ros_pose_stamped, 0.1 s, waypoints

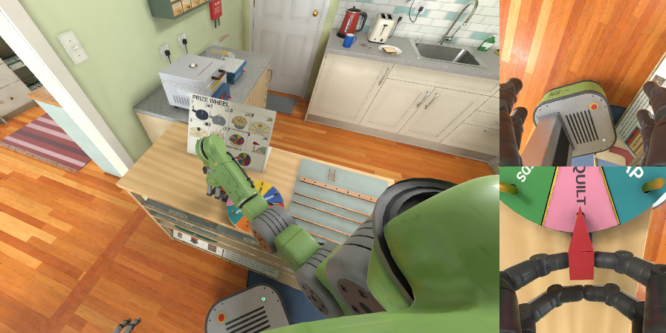R 534 -31 919, -2 -2 -100, -78 63 0, 17, tips 18 -17 131, 18 16 130, -18 7 126, -18 -6 126. L 163 428 688, 0 0 -100, 95 -30 0, 126, tips 18 74 147, 18 -74 147, -18 -74 147, -18 74 147. Base. Head -20 52. Camera 104 11 1616, 57 -23 -79, -34 -94 2
right_pose: {position: {x: 0.5341, y: -0.0309, z: 0.9189}, orientation: {x: 0.432, y: -0.902, z: 0.005, w: 0.013}}
right_gripper: {position: 0.0167}
right_thumb: {thumb_x: 0.0179, thumb_y: -0.0171, thumb_z: 0.1313}
right_index: {index_x: 0.0184, index_y: 0.0156, index_z: 0.1303}
right_middle: {middle_x: -0.0184, middle_y: 0.0068, middle_z: 0.1264}
right_ring: {ring_x: -0.0184, ring_y: -0.0062, ring_z: 0.1265}
left_pose: {position: {x: 0.1631, y: 0.4277, z: 0.6879}, orientation: {x: 0.808, y: 0.590, z: 0.002, w: 0.001}}
left_gripper: {position: 0.1261}
left_thumb: {thumb_x: 0.0184, thumb_y: 0.0740, thumb_z: 0.1466}
left_index: {index_x: 0.0184, index_y: -0.0741, index_z: 0.1465}
left_middle: {middle_x: -0.0184, middle_y: -0.0740, middle_z: 0.1466}
left_ring: {ring_x: -0.0184, ring_y: 0.0741, ring_z: 0.1465}
base: {forward: 0.0000, left: 0.0000, turn_left: 0.000}
head: {pan: -0.348, tilt: 0.910}

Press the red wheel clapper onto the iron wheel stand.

right_pose: {position: {x: 0.5345, y: -0.0313, z: 0.9212}, orientation: {x: 0.433, y: -0.901, z: 0.005, w: 0.012}}
right_gripper: {position: 0.0030}
right_thumb: {thumb_x: 0.0179, thumb_y: -0.0171, thumb_z: 0.1304}
right_index: {index_x: 0.0184, index_y: 0.0146, index_z: 0.1303}
right_middle: {middle_x: -0.0184, middle_y: 0.0058, middle_z: 0.1264}
right_ring: {ring_x: -0.0184, ring_y: -0.0048, ring_z: 0.1258}
left_pose: {position: {x: 0.1631, y: 0.4278, z: 0.6875}, orientation: {x: 0.809, y: 0.588, z: 0.000, w: 0.001}}
base: {forward: 0.0000, left: 0.0002, turn_left: 0.001}
head: {pan: -0.343, tilt: 0.910}
